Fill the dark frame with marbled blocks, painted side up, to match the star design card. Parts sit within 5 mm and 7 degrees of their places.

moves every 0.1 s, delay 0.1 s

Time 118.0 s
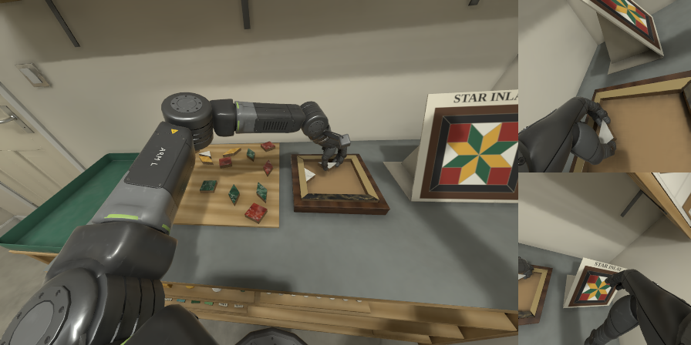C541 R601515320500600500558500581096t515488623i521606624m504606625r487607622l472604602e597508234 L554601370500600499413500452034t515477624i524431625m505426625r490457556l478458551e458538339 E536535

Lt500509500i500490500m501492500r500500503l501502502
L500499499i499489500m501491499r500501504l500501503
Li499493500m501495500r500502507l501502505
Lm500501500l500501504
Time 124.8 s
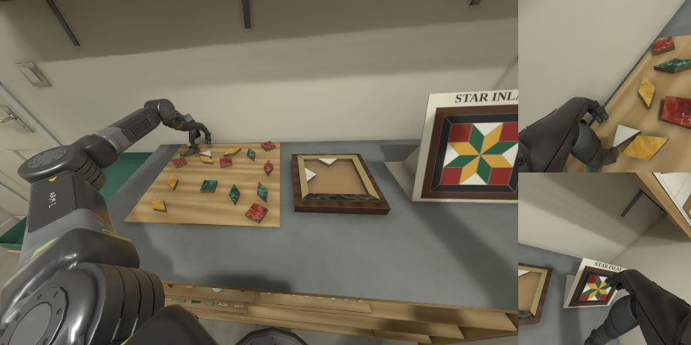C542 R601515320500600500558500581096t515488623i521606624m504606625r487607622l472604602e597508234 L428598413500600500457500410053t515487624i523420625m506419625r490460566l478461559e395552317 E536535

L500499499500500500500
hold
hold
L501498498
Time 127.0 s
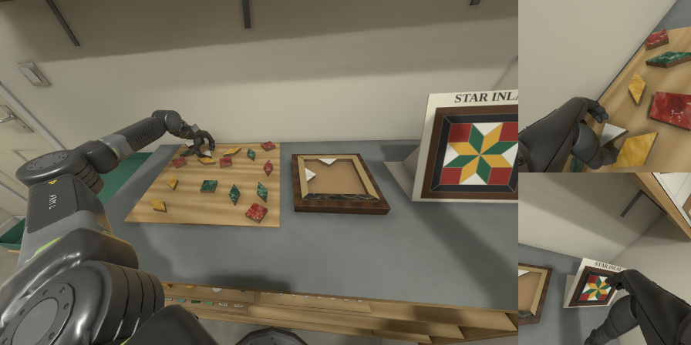C542 R601515320500600500558500581096t515488623i521606624m504606625r487607622l472604602e597508234 L432606410500600500457500410053t515487624i523420625m506419625r490460566l478461559e394553315 E536535

hold
hold
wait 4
Lt500493500i500506500m500505500
Lt500488500i500511500m500511500
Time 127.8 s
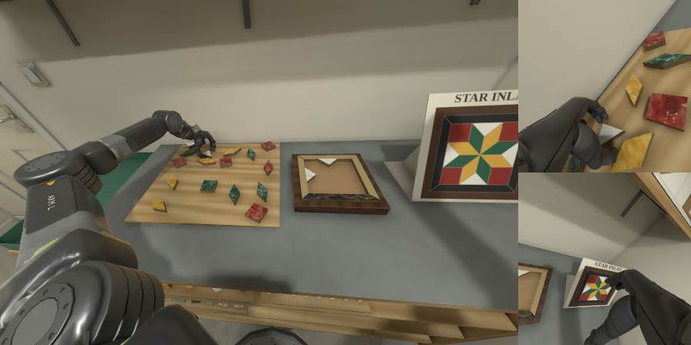C542 R601515320500600500558500581096t515488623i521606624m504606625r487607622l472604602e597508234 L433606409500600500457500410053t515487624i523420625m506419625r490460566l478461559e393553315 E536535

Lt500488500i500511500m500512500
Lt500490500i500510500m500511500
Lt500498500i500501500m500501500r500500499l501500500
Lt500493499i500503500m500502499r500500497l501500498
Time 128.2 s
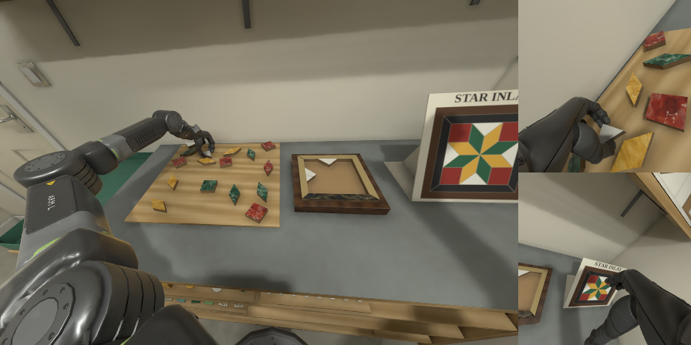C542 R601515320500600500558500581096t515488623i521606624m504606625r487607622l472604602e597508234 L433606409500600500457500410028t515475624i523432625m506432625r490460566l478461559e393553315 E536535

Lt501489497i499504499m500504498
Lr500500497l501500497
L500497498t501490497i499506498m500507498r500500497
L500493498t500491498l500500498
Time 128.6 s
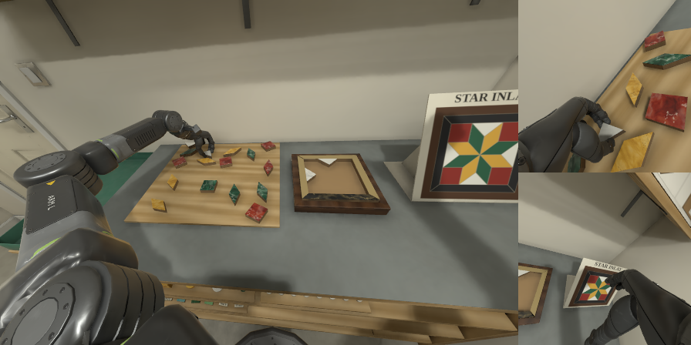C542 R601515320500600500558500581096t515488623i521606624m504606625r487607622l472604602e597508234 L433606409500600500457500410024t516471623i523433625m506432625r490460563l479461557e393553315 E536535

L500490498r500500497l500500498
L500488499i500505499l500500498
L500489499t501489498m500505499r499500497l500499498
L500489499
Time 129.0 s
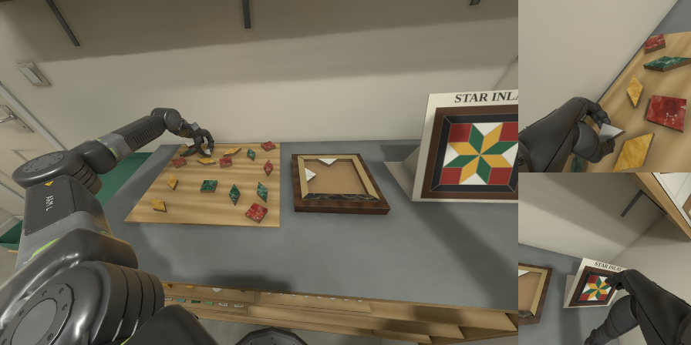C542 R601515320500600500558500581096t515488623i521606624m504606625r487607622l472604602e597508234 L433603409500600500457500410024t515472624i524434625m506433625r491460560l479461554e393553315 E536535

L500491499
Lr500499498l500499498
hold
hold
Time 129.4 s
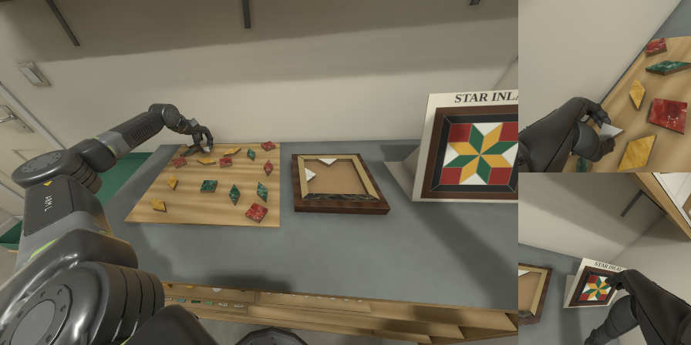C542 R601515320500600500558500581096t515488623i521606624m504606625r487607622l472604602e597508234 L432600409500600500457500410024t515472624i524434625m506433625r490460558l478459552e393553315 E536535

Lm500506498r500498499l500499499
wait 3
L504493497
L509488494
L520485489500499500500
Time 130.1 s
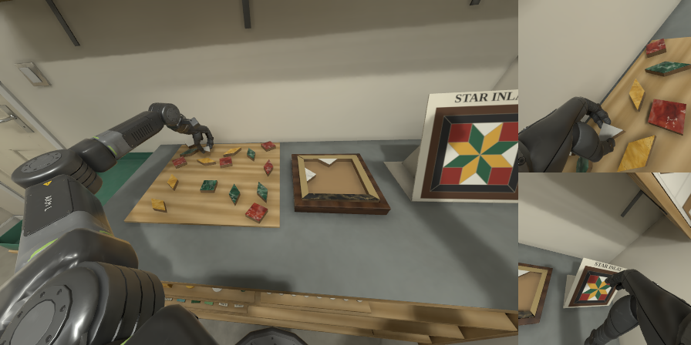C542 R601515320500600500558500581096t515488623i521606624m504606625r487607622l472604602e597508234 L433599409500600500457500410024t515472624i524434625m507433625r490457556l478458550e393553315 E536535

L530485484500498500500
L541485479500497500500
L546487476500497500500
L550488475500497500500e507494508
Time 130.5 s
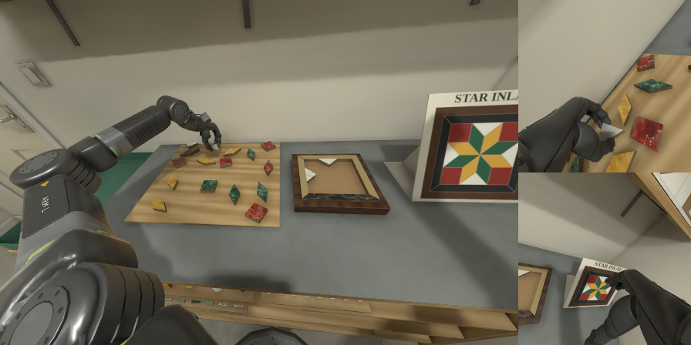C542 R601515320500600500558500581096t515488623i521606624m504606625r487607622l472604602e597508234 L446594402500600500460500409024t515472624i524434625m507433625r490457556l478458550e393552315 E536535

L550490475500496500500e510492511
L551491474500496500500e513491513
L550493473500496500500e516491515
L550493474500496500500e519490516
